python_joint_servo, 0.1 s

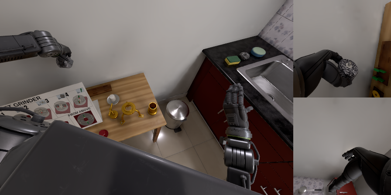R joints -29 12 0 140 -21 -3 -41, 433 -234 415, 88 -47 5, 41 82 41, 81, tips 13 -10 103, 18 89 104, 3 90 105, -11 90 102, -24 88 86. L joints 14 101 -34 111 43 -55 43, 433 562 365, -13 48 -87, -98 -22 2, 50, tips 13 -9 105, 20 -72 105, 5 -70 105, -9 -36 47, -18 -35 43. Torso joints 885. Base. Head 19 59. Camera 123 16 779, 48 17 -86, 32 -95 -1
right.servo_j([-0.513, 0.201, 0.005, 2.444, -0.366, -0.059, -0.720])
right.gripper.move(0.081)
right.move_thumb(0.013, -0.010, 0.103)
right.move_index(0.018, 0.089, 0.104)
right.move_middle(0.003, 0.090, 0.105)
right.move_ring(-0.011, 0.090, 0.102)
right.move_little(-0.024, 0.088, 0.086)
left.servo_j([0.250, 1.770, -0.599, 1.936, 0.759, -0.958, 0.756])
left.gripper.move(0.050)
left.move_thumb(0.013, -0.009, 0.105)
left.move_index(0.020, -0.072, 0.105)
left.move_middle(0.005, -0.070, 0.105)
left.move_ring(-0.009, -0.036, 0.047)
left.move_little(-0.018, -0.035, 0.043)
torso.move(0.885)
base.move(0.000, 0.000, 0.000)
head.move(0.323, 1.028)

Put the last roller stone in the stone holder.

right.servo_j([-0.522, 0.197, 0.006, 2.451, -0.368, -0.055, -0.722])
left.servo_j([0.254, 1.786, -0.610, 1.943, 0.761, -0.946, 0.767])
left.gripper.move(0.035)
left.move_thumb(0.014, -0.041, 0.098)
left.move_index(0.019, -0.055, 0.103)
left.move_middle(0.005, -0.056, 0.102)
left.move_little(-0.017, -0.034, 0.043)
base.move(-0.027, 0.028, 0.062)
head.move(0.324, 1.026)
